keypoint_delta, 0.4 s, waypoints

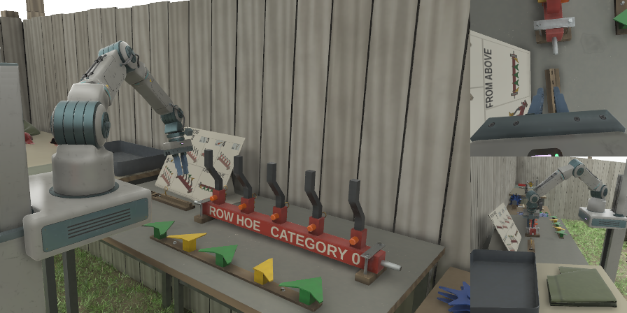R -195 413 1563, 21 96 -19, -65 -1 -76, 20. Base. Camera 552, 0 22 98, 100 -2 0

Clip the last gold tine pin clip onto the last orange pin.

R430524544506499496506499496 B500500500
